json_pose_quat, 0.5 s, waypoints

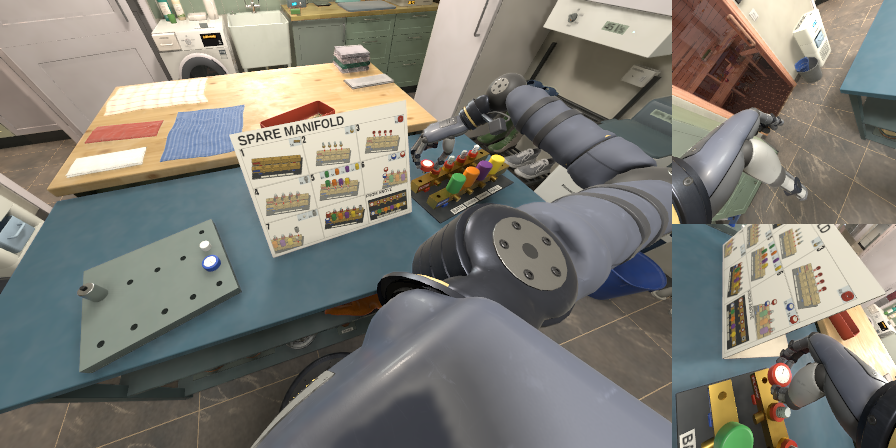R 291 -620 117, 0 0 -100, 86 51 0, 30, tips 15 23 124, 24 68 125, 7 69 125, -11 43 56, -22 41 51. L 297 558 239, 0 0 -100, -88 -48 0, 96, tips 15 12 123, 21 -106 124, 4 -106 125, -13 -107 122, -28 -104 102. Base. Head -45 52. Camera 102 -53 526, 43 -43 -79, -71 -70 0
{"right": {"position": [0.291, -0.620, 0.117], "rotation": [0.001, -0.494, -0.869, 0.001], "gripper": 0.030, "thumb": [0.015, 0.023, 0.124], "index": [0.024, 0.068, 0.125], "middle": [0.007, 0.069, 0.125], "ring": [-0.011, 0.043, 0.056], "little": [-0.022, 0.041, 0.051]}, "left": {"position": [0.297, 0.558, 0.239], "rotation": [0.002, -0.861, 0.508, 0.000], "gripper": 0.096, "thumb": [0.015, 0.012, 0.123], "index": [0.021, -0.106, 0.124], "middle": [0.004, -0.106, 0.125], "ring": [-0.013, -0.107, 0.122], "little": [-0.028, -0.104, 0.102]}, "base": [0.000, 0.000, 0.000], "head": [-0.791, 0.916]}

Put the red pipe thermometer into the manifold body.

{"right": {"position": [0.291, -0.620, 0.090], "rotation": [-0.001, -0.495, -0.869, 0.001], "gripper": 0.016, "thumb": [0.017, 0.038, 0.121], "index": [0.022, 0.060, 0.123], "middle": [0.007, 0.061, 0.123], "ring": [-0.010, 0.043, 0.056], "little": [-0.021, 0.041, 0.051]}}
